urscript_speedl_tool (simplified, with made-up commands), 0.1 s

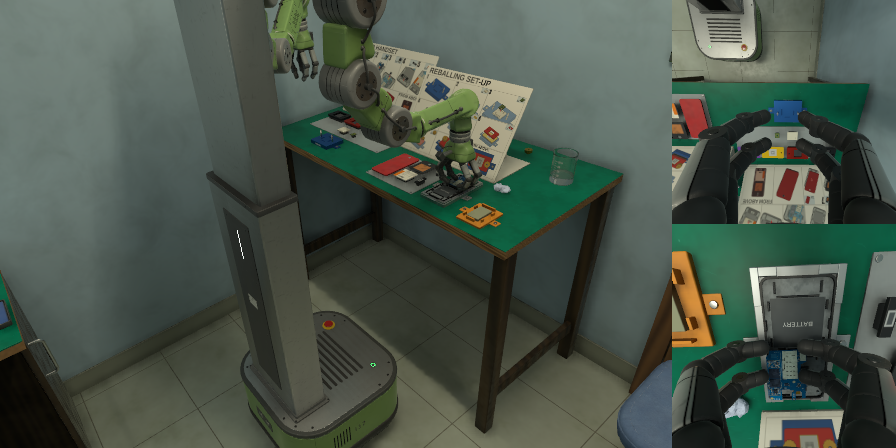R 310 756 1344, 0 100 -1, -60 1 80, 27, tips 18 -22 131, 18 22 131, -18 23 132, -18 -25 132. L -150 500 1738, 1 100 0, -60 1 80, 29, tips 18 23 146, 18 -23 146, -18 -22 146, -18 23 146. Base. Camera 1585, -4 54 84, 100 8 0

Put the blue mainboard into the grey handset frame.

right: speedl(in_tool([-0.013, 0.028, 0.016, 0.00, 0.00, 0.00]), a=5)
right: rq_move(199)
right: set_thumb([0.000, 0.000, 0.000])
right: set_index([0.000, 0.000, 0.000])
right: set_middle([0.000, -0.004, -0.010])
right: set_ring([0.000, 0.000, 0.000])
left: speedl(in_tool([0.001, 0.004, 0.001, 0.00, 0.00, 0.00]), a=5)
left: rq_move(195)
left: set_thumb([0.000, 0.000, 0.000])
left: set_index([0.000, 0.000, 0.000])
left: set_middle([0.000, 0.000, 0.000])
left: set_ring([0.000, 0.000, 0.000])
set_base([0.000, 0.000, 0.00])
